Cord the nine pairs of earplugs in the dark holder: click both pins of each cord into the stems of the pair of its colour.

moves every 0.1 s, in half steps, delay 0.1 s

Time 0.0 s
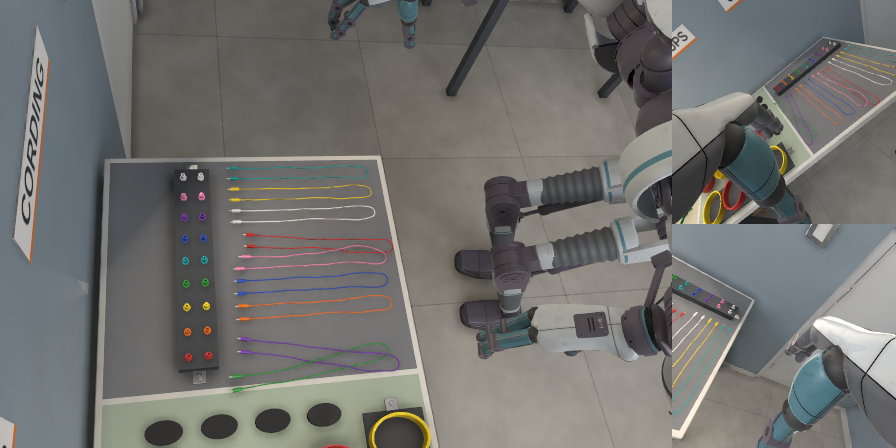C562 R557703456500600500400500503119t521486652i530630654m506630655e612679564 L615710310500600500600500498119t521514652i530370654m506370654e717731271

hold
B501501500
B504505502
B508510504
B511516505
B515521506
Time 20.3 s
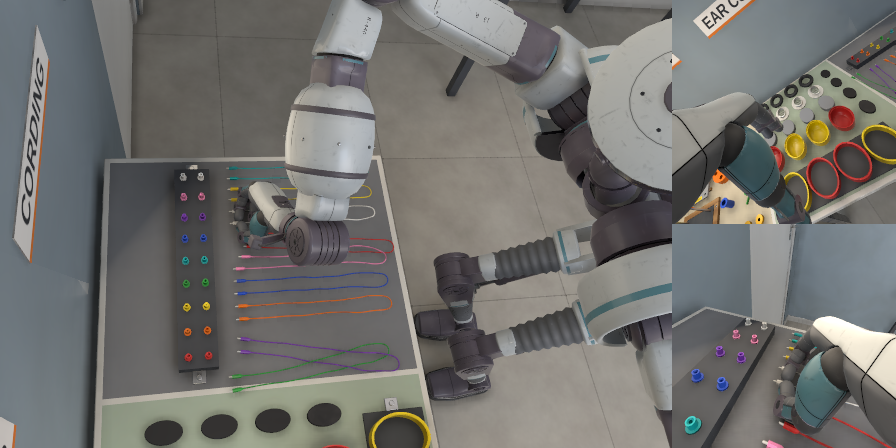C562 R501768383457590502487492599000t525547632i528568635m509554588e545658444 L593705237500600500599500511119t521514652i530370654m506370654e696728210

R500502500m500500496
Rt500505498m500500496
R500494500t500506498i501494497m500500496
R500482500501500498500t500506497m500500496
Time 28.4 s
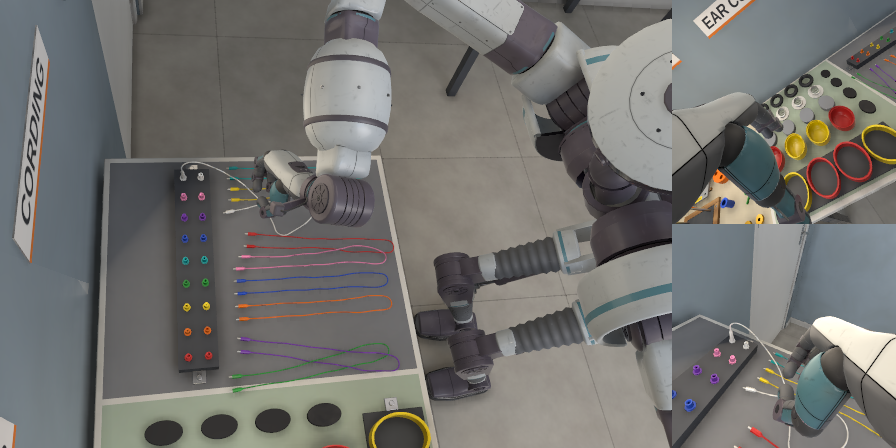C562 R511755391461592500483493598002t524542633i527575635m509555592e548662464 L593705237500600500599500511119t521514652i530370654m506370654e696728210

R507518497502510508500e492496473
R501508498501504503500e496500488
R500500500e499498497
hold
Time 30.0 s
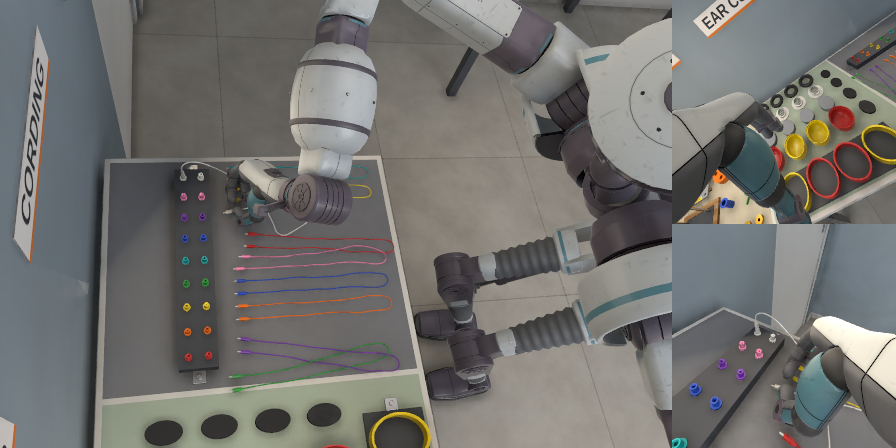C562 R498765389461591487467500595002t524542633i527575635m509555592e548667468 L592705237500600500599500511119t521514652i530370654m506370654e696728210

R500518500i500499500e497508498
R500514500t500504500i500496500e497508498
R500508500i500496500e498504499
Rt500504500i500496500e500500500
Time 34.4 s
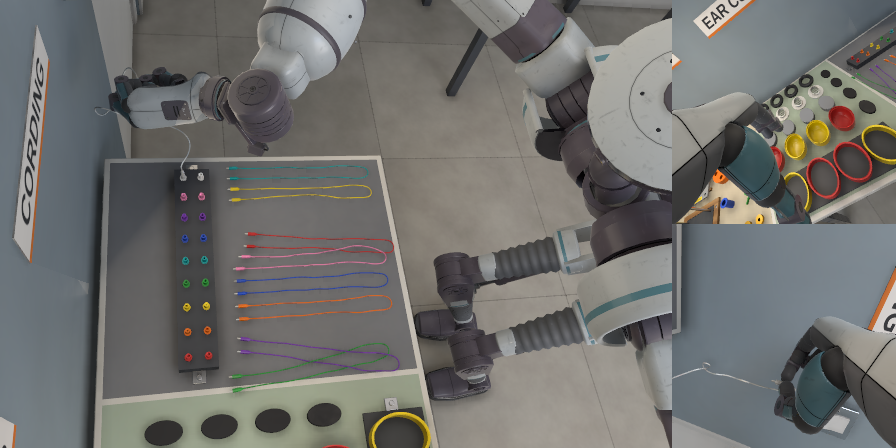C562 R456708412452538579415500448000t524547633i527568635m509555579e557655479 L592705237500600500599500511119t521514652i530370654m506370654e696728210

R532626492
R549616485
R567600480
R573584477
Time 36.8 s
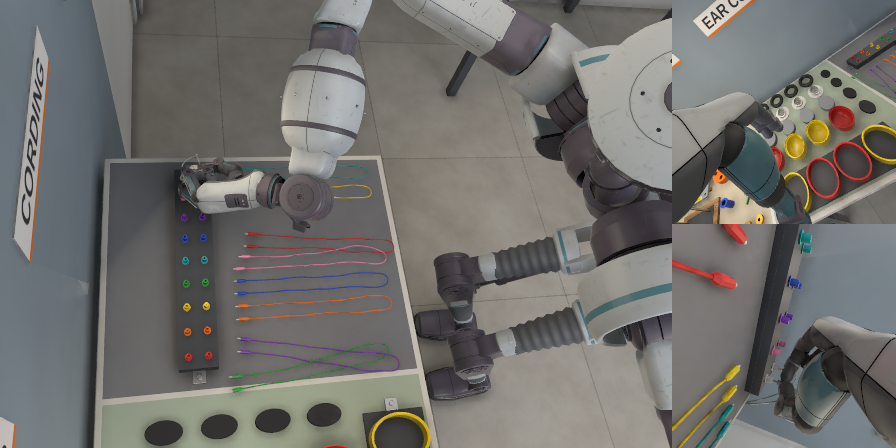C562 R480754405452538579415502448000t524547634i528568635m509555579e548674473 L593705237500600500599500511119t521514652i530370654m506370654e696728210

Ri500496498m500500501
hold
hold
hold
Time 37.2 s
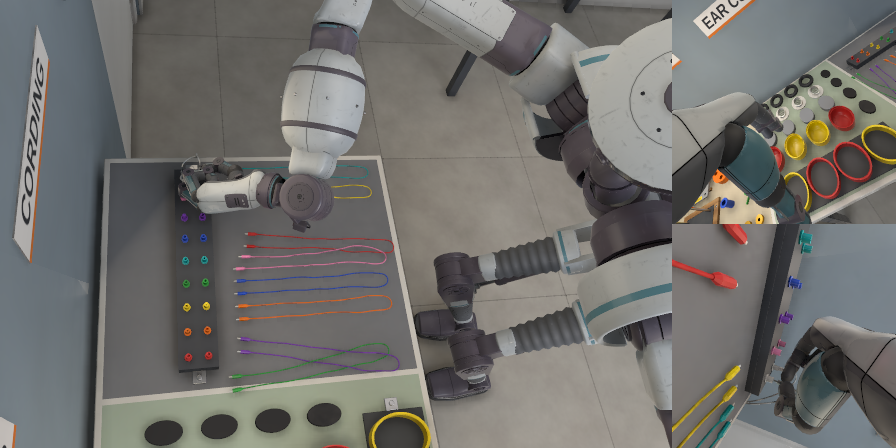C562 R480754405452538579415502448000t524547634i527568635m509555580e548674473 L593705237500600500599500511119t521514652i530370654m506370654e696728210

hold
hold
hold
hold
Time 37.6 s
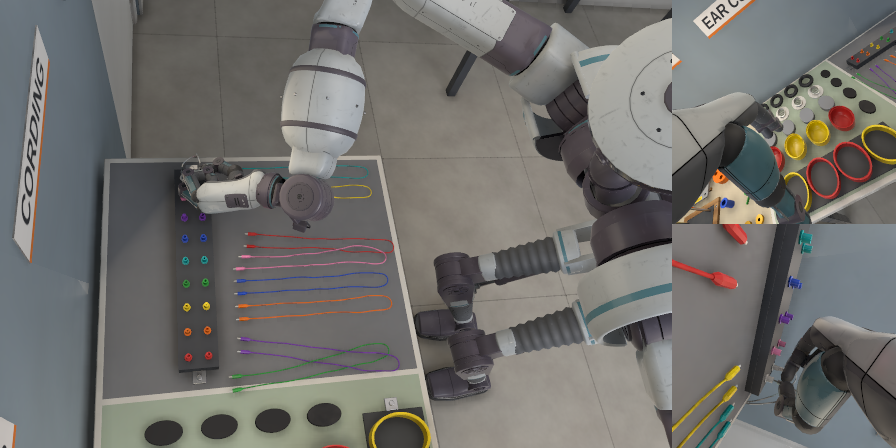C562 R480754405452538579415502448000t524547634i527568635m509555580e548674473 L593705237500600500599500511119t521514652i530370654m506370654e696728210

hold
hold
hold
hold
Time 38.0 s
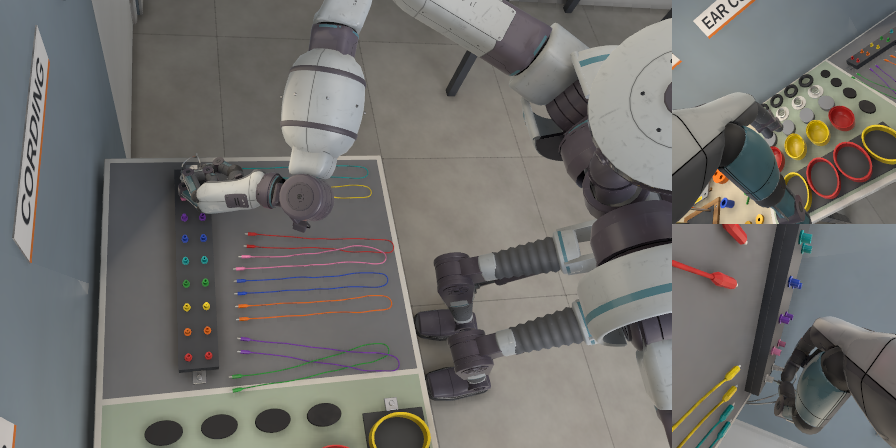C562 R480754405452538579415502448000t524547634i527568635m509555580e548674473 L593705237500600500599500511119t521514652i530370654m506370654e696728210

R500504500
R500508500t501507497i501493496m500500502
R503512499t502511495i502489494
R503516499t503517491i504484490m500500501
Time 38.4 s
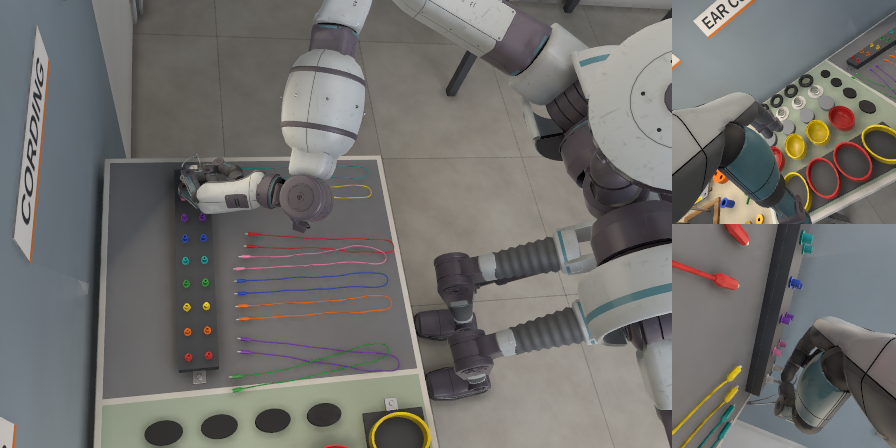C562 R480755405452538579415501448000t523547634i527568635m509555582e548675473 L593705237500600500599500511119t521514652i530370654m506370654e696728210

R502518501t504520489i504481487m500500498
R500520500t505522487i505479485
R500518500t506524485i505476482
Rt507526484i506474480m500500499
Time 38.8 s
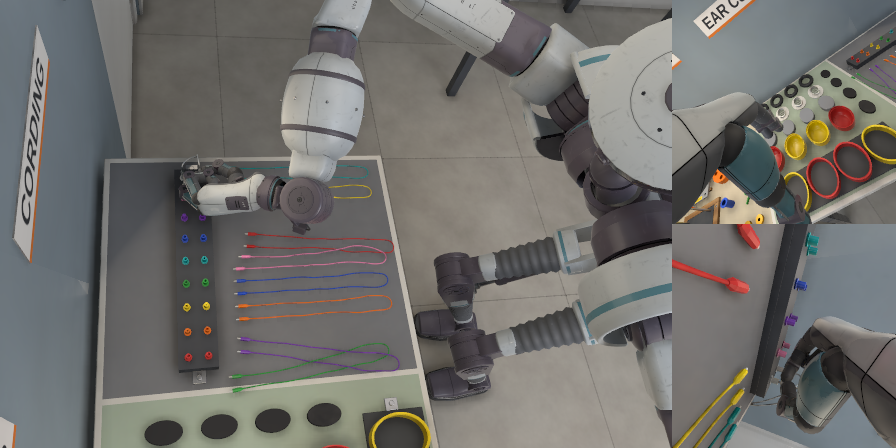C562 R480756405452537579415501448000t521549633i527568636m509555580e548676472 L593705237499600500599501511119t521514652i530370654m506370654e696728210

Rt508525484
Ri506474479
R502512501t507522487i505477483
R500508500t503509496i502489494
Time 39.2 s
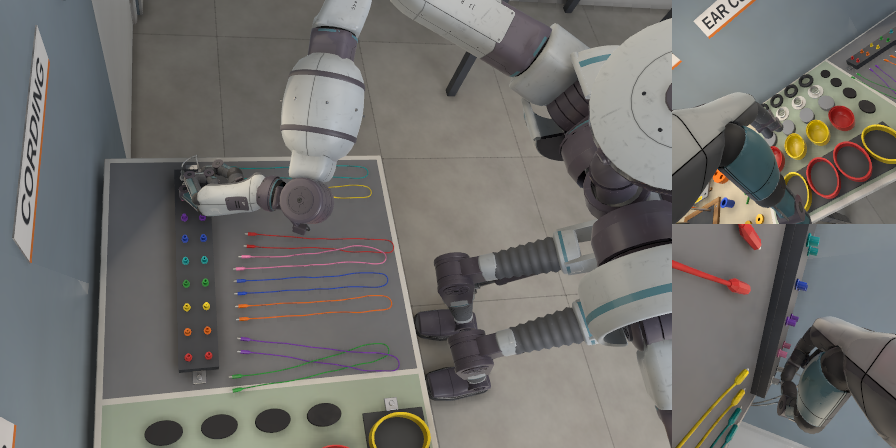C562 R480756405452538579415501448000t521549633i527568636m509555579e548676472 L593705237499600500599501511119t521514652i530370654m506370654e696728210

R499500497t500499500i501500500
R499498497i500501500
Rt500499500
R500498500t500499500i499502500
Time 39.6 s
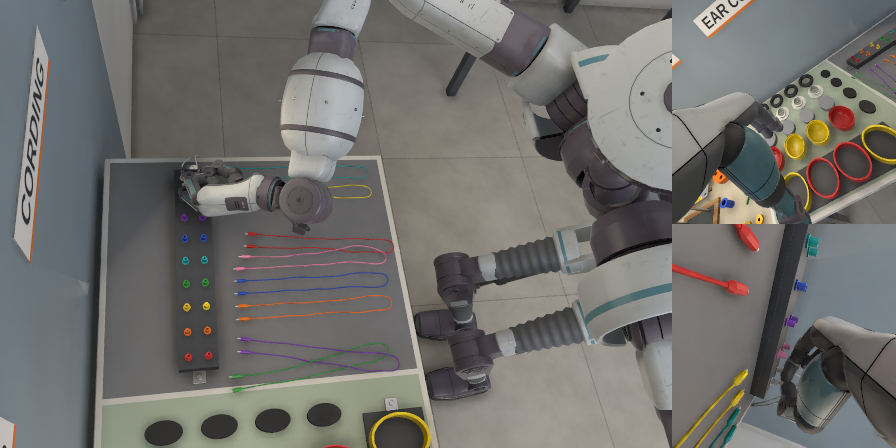C562 R480756405452538579415502448000t521548633i527569636m509555579e548675472 L592705237500600500599500511119t521514652i530370654m506370654e696728210

Rt500497500i500503500
Rt501494500i500506500m500499503
Rt502495500m500499507
R500500500t502497500i499503499m500500507
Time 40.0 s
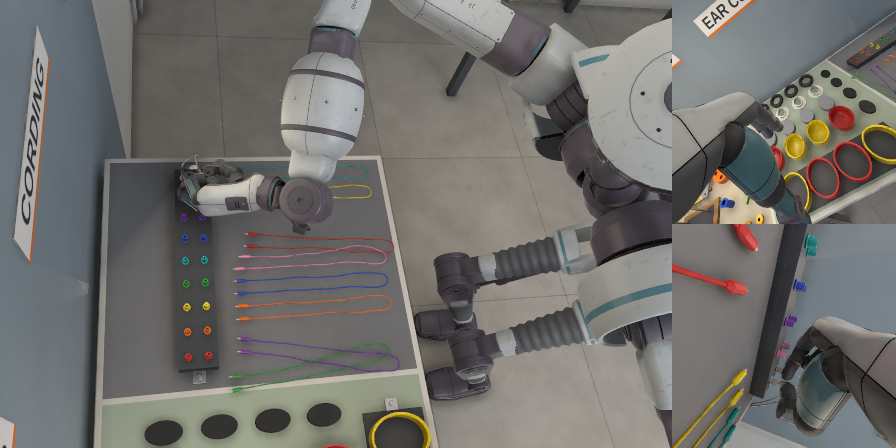C562 R480756405452538579415502448001t522543633i527574636m509554582e548675472 L593705237500600500599500511119t521514652i530370654m506370654e696728210

Rt502499500m500500508
Rm500500507
R500496500
R502494501499500502500t500502500i500499500m500500503
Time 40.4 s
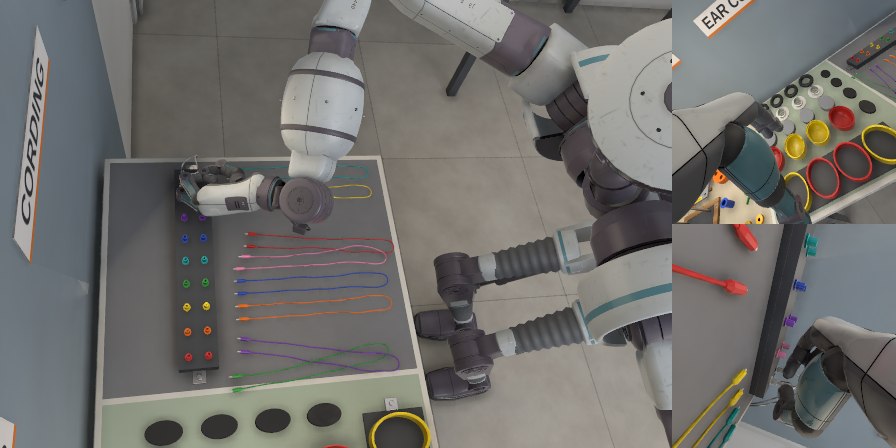C562 R480756405452538579415502448002t524542633i527575635m509554591e548675472 L593705237500600500599500511119t521514652i530370654m506370654e696728210

R502494501t500505500i500496500
R502498501499500502500i500495500
R500500500t501504500i501495500
Rt500503500i500495500
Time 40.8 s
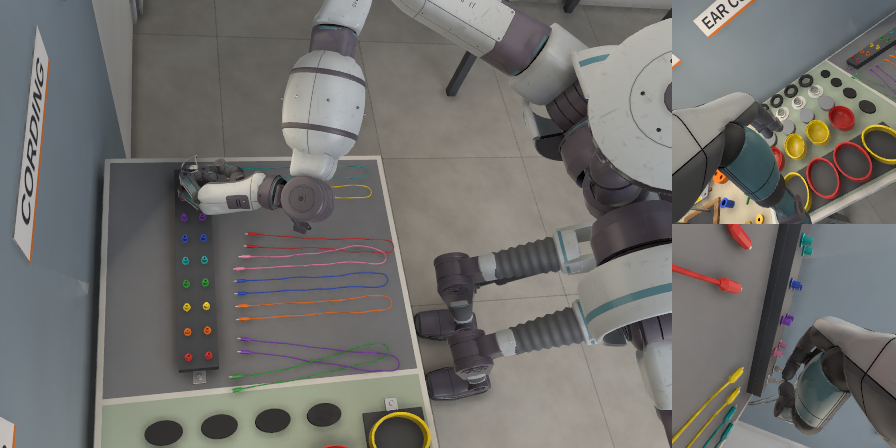C562 R480755405452538579415500448000t524547633i527571636m509554592e548675473 L593705237500600500599500511119t521514652i530370654m506370654e696728210

Rt500503500i501495500
Rt500503500i500498500
Rt500501499i500498499
Rt501503498i501496497m500500497
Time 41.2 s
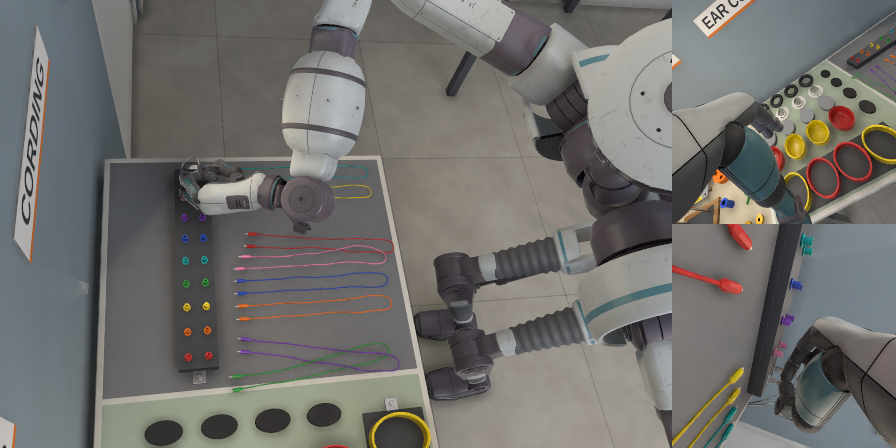C562 R480755405452538579415500448000t524548634i527569637m509554592e548675473 L593705237500600500599500511119t521514652i530370654m506370654e696728210

Rt501504497i501494496m500499496
hold
Rt501507497i501492496m500500496
R500502500t502515492i503485491m500500496
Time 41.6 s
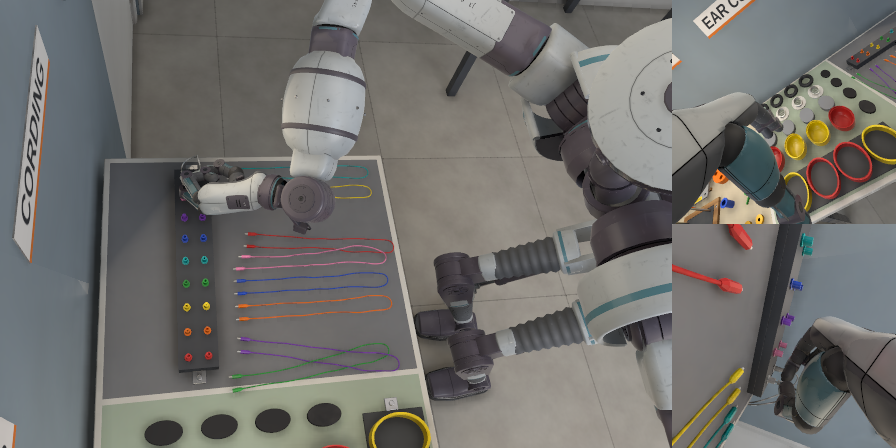C562 R480755405452538579415500448000t524547633i527568636m509554588e548675473 L593705237500600500599500511119t521514652i530370654m506370654e696728210

R500506500t504524485i505477484m500500496
R500510500t505527482i506474481m500500496
R500518500t505527482i505473480m500500496
R500522500i506473479m500500496
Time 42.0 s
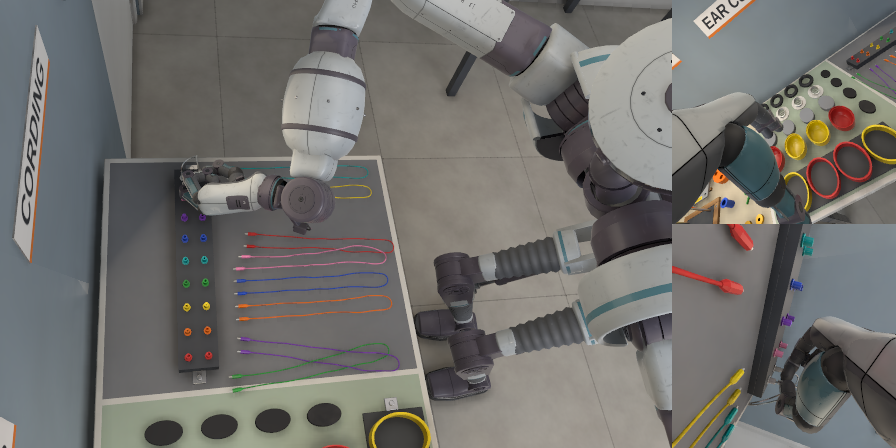C562 R480755405452538579415500448000t523549633i527569637m509554583e548676472 L593705237499600500599501511119t521514652i530370654m506370654e696728210

R500526500t506525484m500501497
R501524503m500501498
hold
R501516503m500501499
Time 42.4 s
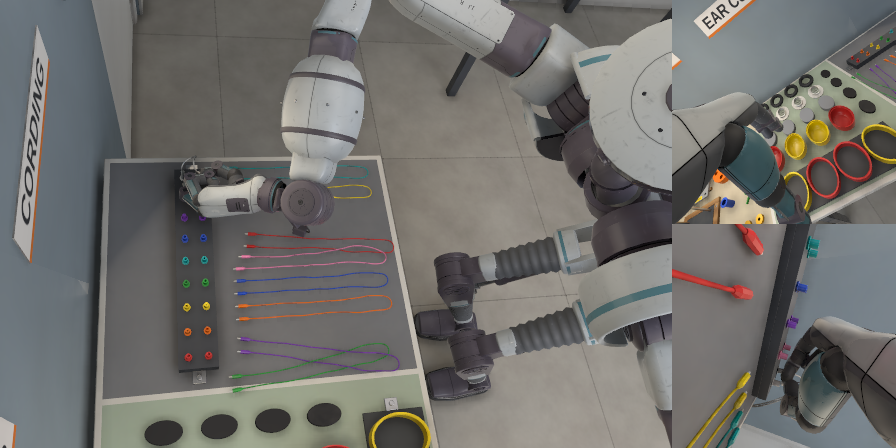C562 R480757404451538579415499448000t519551631i527569638m509555580e547676472 L593705237499600500599501511119t521514652i530370654m506370654e696728210

hold
hold
R500508500t505512494i503484491
R499500497t501500500i500499500m500499500
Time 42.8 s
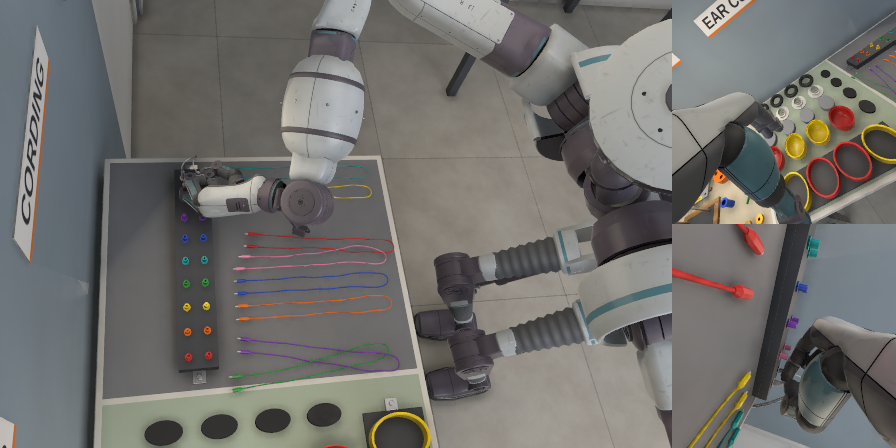C562 R480757404452538579415499448000t519551631i528569638m509556579e547676472 L593705237499600500599500511119t521514652i530370654m506370654e696728210

R499500497t499499500i499500500
R501500498t499497500i498501499
R502498501i499502499
R500496500t500498500
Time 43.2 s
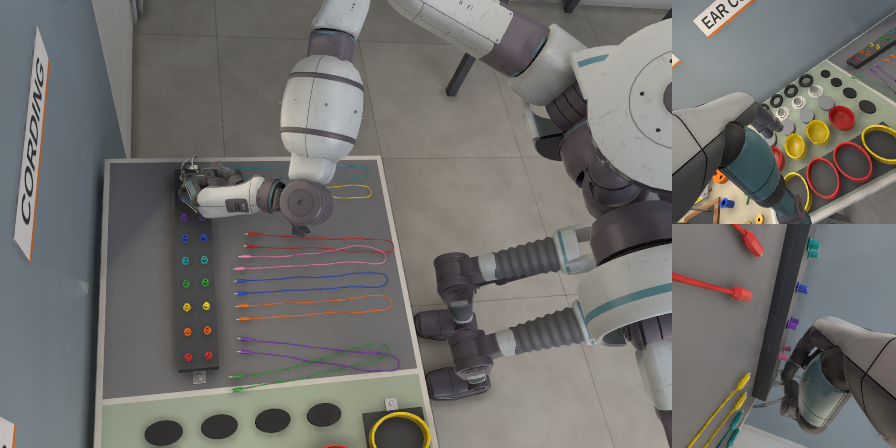C562 R480757404452538579415500448000t518550630i527571637m509555579e547676472 L593705237500600500599500511119t521514652i530370654m506370654e696728210

Rt500495501i499506500m500500501
Rt503494502i500505499m500499507
Rt504495502m500499509
Rt504497502i500500499m500499509
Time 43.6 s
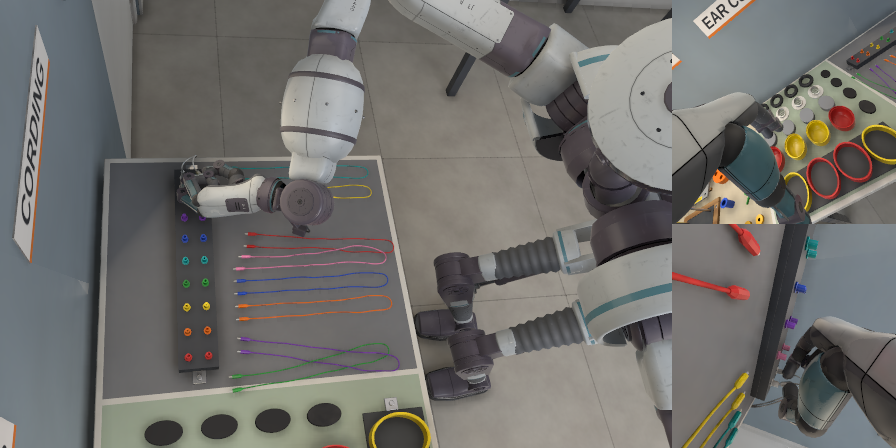C562 R480757404452538579415500448000t521545632i527576636m509554585e547676472 L592705237500600500599500511119t521514652i530370654m506370654e696728210

Rt503498501i500499499m500501507
R501494503
R502490504t501502500i500497499m500501503
Rt501505501i501495500
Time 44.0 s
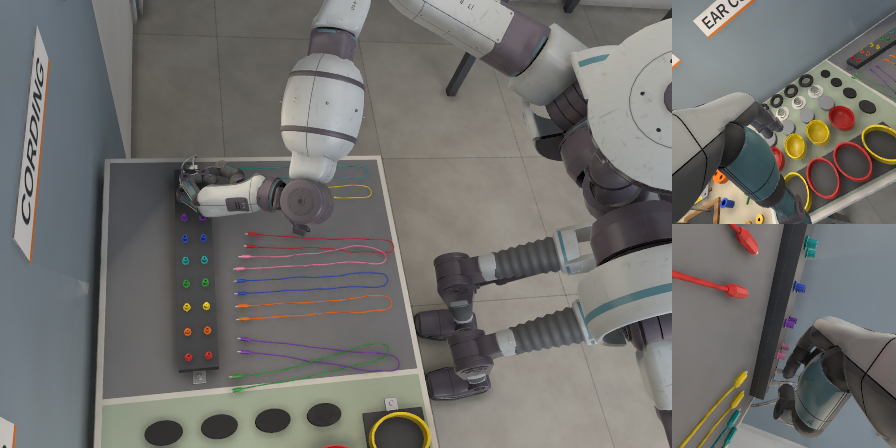C562 R480755404452538579415500448001t524543633i527574635m509554592e548675472 L592705237500600500599500511119t521514652i530370654m506370654e696728210

R501498503t501505500i501495500
R499500502i500501500
Rt500503500
Rt500503500
